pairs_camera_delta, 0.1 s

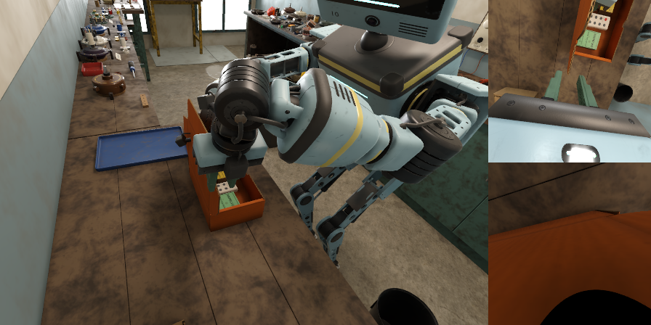R -118 49 796, -19 79 59, -38 -61 69, 41. L -44 39 491, -20 60 77, 92 -15 36, 30. Base. Camera 574, 7 -77 -64

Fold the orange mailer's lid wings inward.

R: position x=+3 y=-12 z=-9 | L: position x=+0 y=+0 z=+0 | base forward=+0 left=+0 turn_left=+0.0
